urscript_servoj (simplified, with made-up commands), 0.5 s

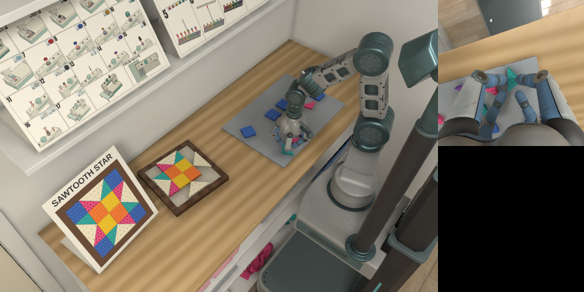R joints 74 -89 8 137 0 34 -12, 362 -90 57, 0 0 -100, 89 46 0, 32, tips 0 -25 158, 25 0 158, 0 25 158, -25 0 157. Torso joints 530. Base. Camera -102 852 1229, 43 -49 -76, -76 -65 -1
servoj([1.2871, -1.5532, 0.1482, 2.3965, 0.0018, 0.5972, -0.2170])
rq_move(205)
set_thumb([0.000, -0.025, 0.158])
set_index([0.025, 0.000, 0.158])
set_middle([0.000, 0.025, 0.158])
set_ring([-0.025, 0.000, 0.157])
set_torso([0.530])
set_base([0.000, 0.000, 0.0000])

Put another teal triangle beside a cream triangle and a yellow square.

servoj([1.2822, -1.5462, 0.1919, 2.4083, 0.0006, 0.5406, -0.2181])
set_ring([-0.026, 0.000, 0.157])
set_base([0.000, 0.000, -0.0005])
